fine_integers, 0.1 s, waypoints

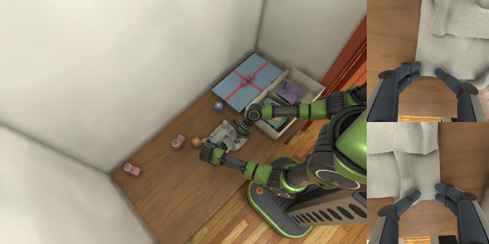R 412 105 25, 0 0 -100, 2 -100 0, 28, tips 0 -23 146, 12 22 147, -12 22 147. L 423 273 24, 0 0 -100, -2 -100 0, 27, tips 0 22 145, 12 -21 146, -12 -22 147. Base. Camera 155 529 1257, 42 -18 -89, -65 -75 -15
41218,10543,2468,31381,282,23,2764,0,-2299,14584,1151,2192,14664,-1152,2159,14661,42254,27252,2366,-31407,239,28,2706,0,2243,14522,1151,-2146,14640,-1152,-2200,14674,0,0,0

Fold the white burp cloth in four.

41264,10514,2399,31372,290,64,2757,0,-2291,14588,1152,2272,14668,-1151,2147,14666,42229,27249,2283,-31407,238,29,2704,0,2251,14518,1152,-2136,14633,-1152,-2188,14680,6,-1,1
